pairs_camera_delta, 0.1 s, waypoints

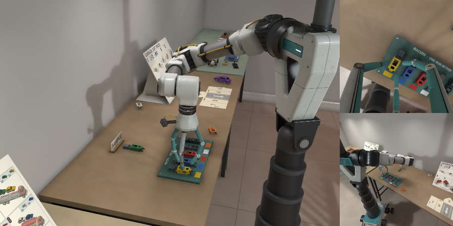R 52 180 1304, -3 91 42, 26 -40 88, 42, tips 0 -29 199, 23 13 199, -23 13 199. Base. Camera 746, 3 -91 -41

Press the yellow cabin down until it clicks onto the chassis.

position x=+2 y=+4 z=-3 grip=-25 thumb thumb_x=+0 thumb_y=+13 thumb_z=+0 index index_x=-11 index_y=-7 index_z=+0 middle middle_x=+11 middle_y=-7 middle_z=+0 | base forward=+0 left=+0 turn_left=+0.0
